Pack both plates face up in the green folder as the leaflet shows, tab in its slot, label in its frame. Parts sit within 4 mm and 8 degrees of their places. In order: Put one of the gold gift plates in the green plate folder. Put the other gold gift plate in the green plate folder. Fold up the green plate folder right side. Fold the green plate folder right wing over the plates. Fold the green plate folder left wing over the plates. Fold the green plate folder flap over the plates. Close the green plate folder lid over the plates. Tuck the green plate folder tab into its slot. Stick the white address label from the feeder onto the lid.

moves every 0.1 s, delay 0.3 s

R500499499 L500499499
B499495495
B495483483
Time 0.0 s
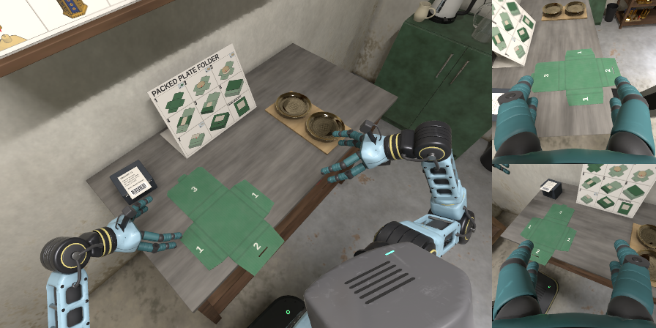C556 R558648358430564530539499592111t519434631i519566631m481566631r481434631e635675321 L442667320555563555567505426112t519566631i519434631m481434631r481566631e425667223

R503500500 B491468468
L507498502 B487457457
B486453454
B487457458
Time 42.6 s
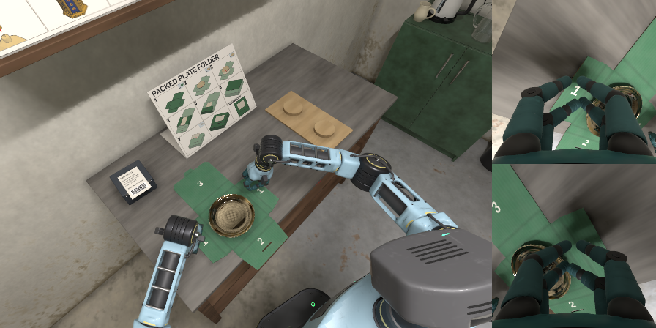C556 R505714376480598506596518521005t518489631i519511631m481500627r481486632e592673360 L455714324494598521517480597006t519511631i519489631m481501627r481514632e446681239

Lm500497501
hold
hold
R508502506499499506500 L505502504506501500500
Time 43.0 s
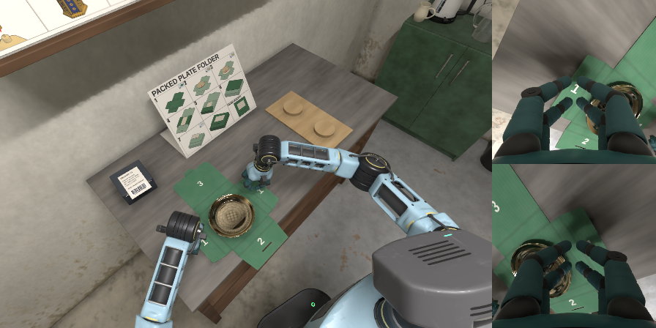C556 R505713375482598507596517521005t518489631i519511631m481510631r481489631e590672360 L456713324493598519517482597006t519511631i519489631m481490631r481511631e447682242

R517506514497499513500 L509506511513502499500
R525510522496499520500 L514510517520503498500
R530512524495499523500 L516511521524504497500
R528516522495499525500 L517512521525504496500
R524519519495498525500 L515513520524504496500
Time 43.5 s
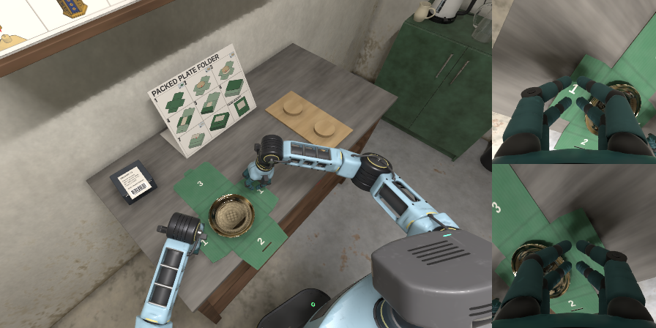C556 R506714377477597506595521521005t518489631i519511631m481511631r481489631e594673360 L456714325493597524517478596006t519511631i519489631m481489631r481511631e447682240

R518522514496498523500 L513515516522504497500
R513522509497498519500 L511517512518503497500
R507520504498499513500 L509515507513502498500
R501515499 L506510505508501499500
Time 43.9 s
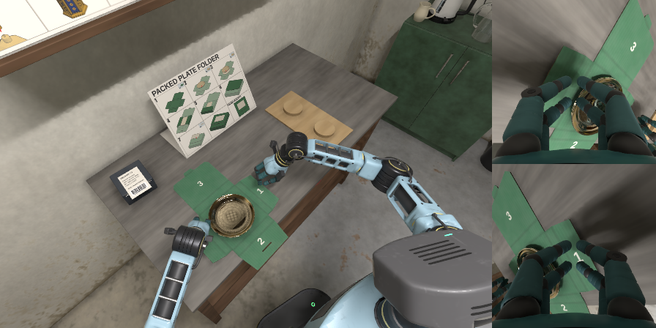C556 R514718384453588501586546520005t518489631i519511631m481511631r481489631e612681361 L461718333498588547519454587006t519511631i519489631m481489631r481511631e448684233

R499509497499500503500 L505505504
R498504496 L506502504
L506501505501500500500
L507500505501500500500
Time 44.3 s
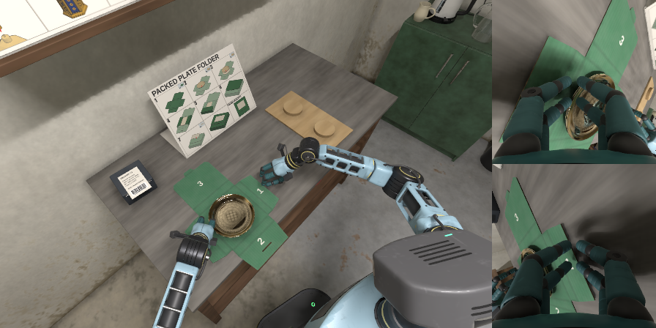C556 R516725386439579498577560521005t518489631i519511631m481511631r481489631e621686358 L464722336502580560520440578006t519511631i519489631m481489631r481511631e449686228

R501500499
L502499500
L495498493
L487496484
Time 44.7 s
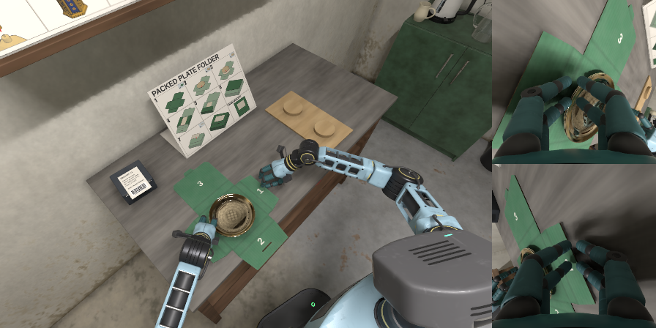C556 R516726385438578497577561520005t518489631i519511631m481511631r481489631e621687358 L466723338502579562520439577006t519511631i519489631m481489631r481511631e450688229

Rm500501501 L478494473
L470492463
L468496460
L471502462
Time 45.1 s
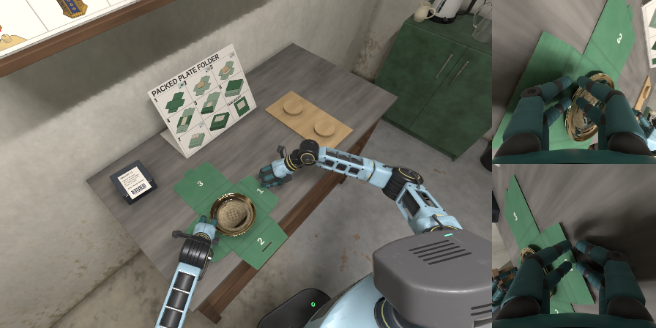C556 R516726385438578497576561520005t518489631i519511631m481510631r481489631e621687358 L465722337502578562520439576006t519511631i519489631m481489631r481511631e449687227

L479510472
L488514483
L495513492
L499509497
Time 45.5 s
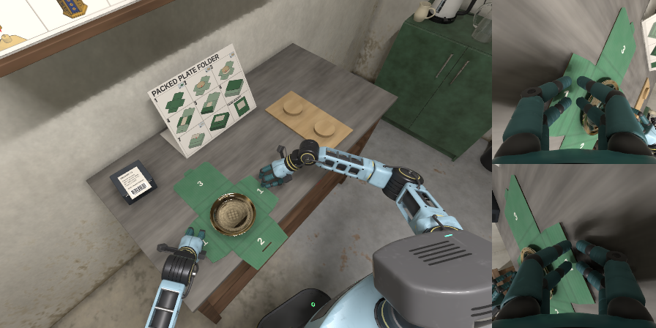C556 R516726385438578497576561520005t518489631i519511631m481511631r481489631e621687358 L456721325502578562520439576006t519511631i519489631m481489631r481511631e447674215

Rm500502501
hold
hold
hold
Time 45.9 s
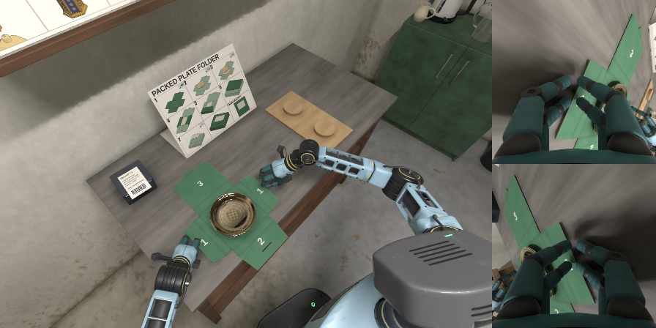C556 R516726385438578497577561520005t518489631i519511631m481510631r481489631e621687358 L452725321502578562520439576006t519511631i519489631m481489631r481511631e448669212

L502499501
L503499503
R499500498m500502500 L504499505
R498499498 L504498505
R497496497500500501500 L503496504
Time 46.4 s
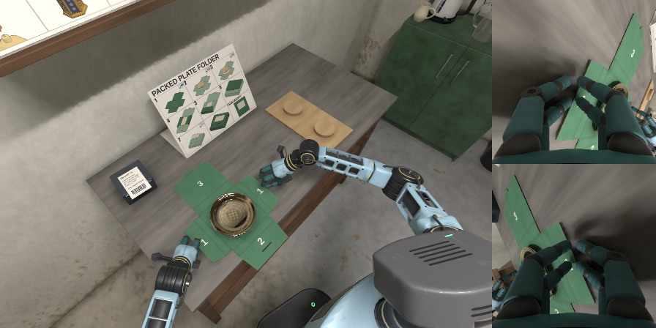C556 R516726385438578497577561520005t518489631i519511631m481511631r481489631e621687358 L452726321502578562520439577006t519511631i519489631m481490631r481511631e448670212

R497493497 L503493502501500500500
R498490497500500502500 L503490502502500500500
R498487497500500503500m500499500 L504488502503501499500
R499485497499500504500m500497500 L504485502504501499500m500503499
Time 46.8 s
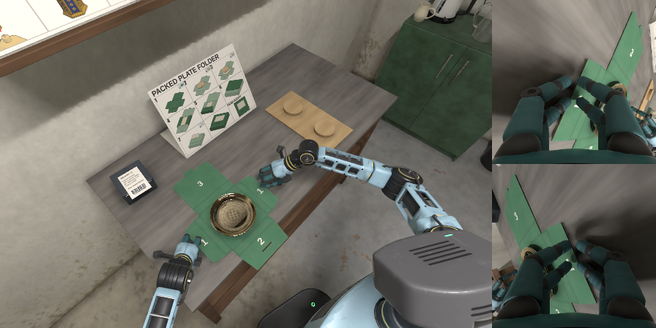C556 R515726385438578497577561520005t518489631i519511631m481512631r481489631e620687358 L453725323502578562520439577006t519511631i519489631m481488631r481511631e448672213

R498484496499500505500m500496499 L504485502504501499500m500504499
Rm500494499 L504488502m500505498
R499493497m500493498 L503493501502500500500m500506498
Rm500491498 Lm500507498
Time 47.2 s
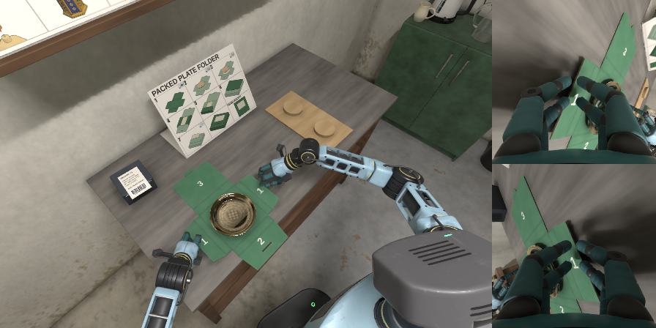C556 R514722384436577497575563520005t518489631i519511631m481516633r481489631e621686358 L454721324503577564521437575006t519511631i519489631m481485632r481511631e448670213

Rm500490497 Lm500507498
Rm500490497 Lm500507498
Rm500490496 Lm500507498
Rm500490496
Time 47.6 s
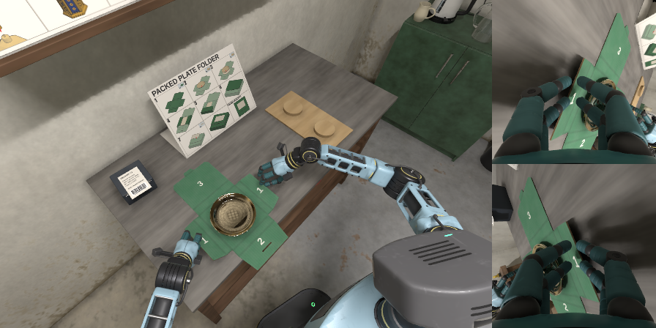C556 R514720384434575496573565520005t518489631i519511631m481516633r481489631e622686358 L454719324503576565521435573006t519511631i519489631m481487632r481511631e447669212

Rm500490496
Rm500490497 Lm500506498
Lm500506498
R499498498m500491497 L502499501
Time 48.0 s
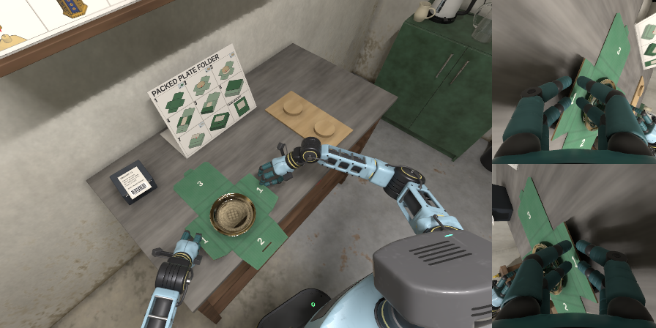C556 R514719384434575496573565520005t518489631i519511631m481513631r481489631e622686358 L454719324503575565521435573006t519511631i519489631m481488631r481511631e448669212

R497494496 L504494503m500506498
R495489494 L506489505
R492485492 L508485507
R491484491m500493498 L509484508m500506498
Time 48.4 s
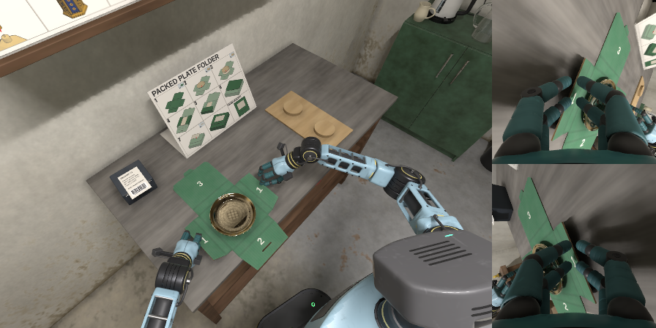C556 R514719384434575496573565520005t518489631i519511631m481510631r481489631e622686358 L454719324503576565521435573006t519511631i519489631m481489631r481511631e448669212

R494490493m500494498 L506490505
R499498498 L502498501
R504507504m500496499 L496507495
R509513508m500497499 L492513490m500505499
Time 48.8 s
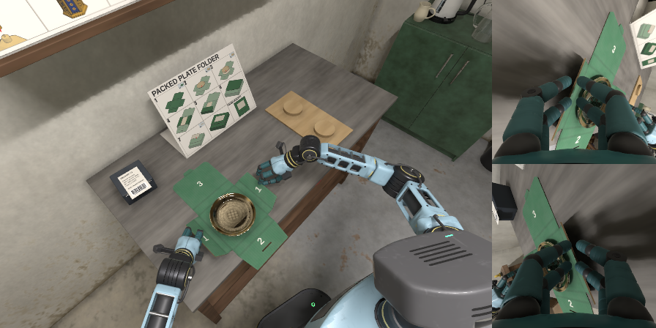C556 R513715382434575496573565520005t518489631i519511631m481509630r481489631e621685359 L456715326503576565521435573006t519511631i519489631m481489631r481511631e447670213

R513514512m500498500 L489514487
R515511513m500499500 L488511485
R513506510m500499500 L490506487m500502499
Rm500502501 Lm500499500
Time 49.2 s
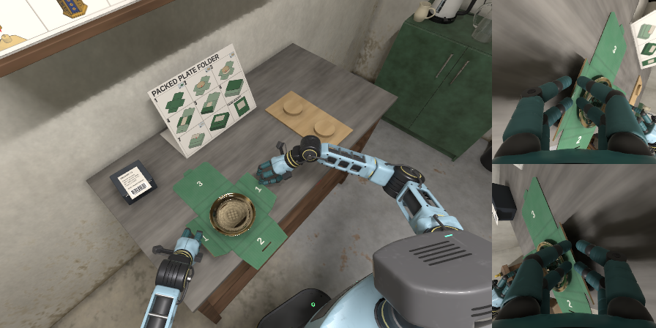C556 R514717383434575496573565520005t518489631i519511631m481507630r481489631e621685358 L455717324504575566521435573006t519511631i519489631m481491631r481511631e447669213

R504501502m500504501 L498501496m500496501
Rm500504501 Lm500496501
hold
hold
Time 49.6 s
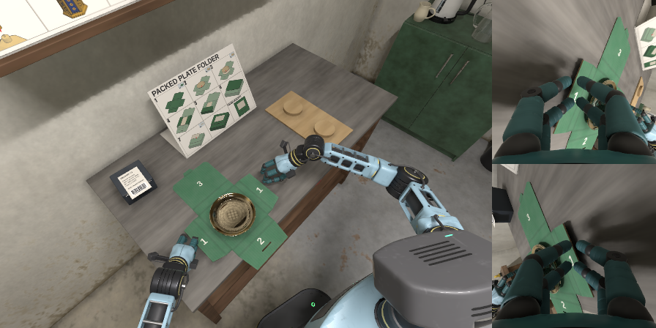C556 R517719386434575496573566520005t518489631i519511631m481507630r481489631e624686358 L452719321503575566521435573006t519511631i519489631m481493630r481511631e448663210

R498496500500500503500t500495500i500505501m500506500r500495500 L511489511494499500500
R496493501499499505500t500483500i500517501m500517500r500483500 L521479523488498499500
R493491500499499508500t500473500i500528500m500528500r500472500 L532478537483498498500
R493491500498499509500t500472500i500530500m500530500r500471500 L540485547481498496500
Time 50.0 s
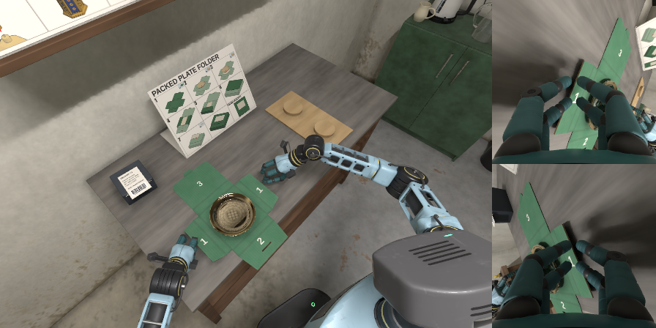C556 R517719386434575496573565520005t518489631i519511631m481511631r481489631e624686358 L452719321503575566521435573006t519511631i519489631m481490631r481511631e448663209

R493492498498499509500 L546494552482499496500
R494494497498499509500r500489499 L548500553484500496500
R495498496499499509500 L547507548488500498500
R496502495499499508500 L542513542
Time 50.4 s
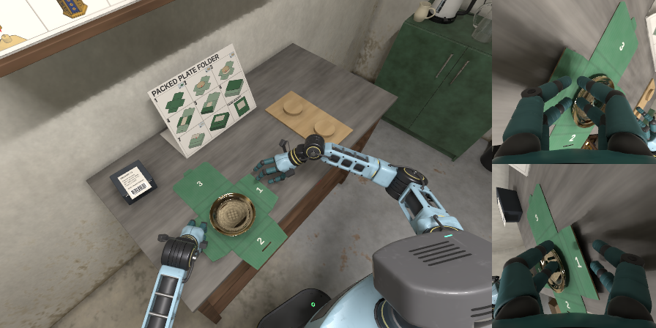C556 R515717386428569495568571520062t518460631i519538632m481538632r481462632e624687357 L461715332505585552517448584006t519511631i519489631m481489631r481511631e447681225

R495505493499499508500t500499500 L533519532
R493507489499499506500 L524522522
R489506485499499505500 L514525512
R486504482 L507525505
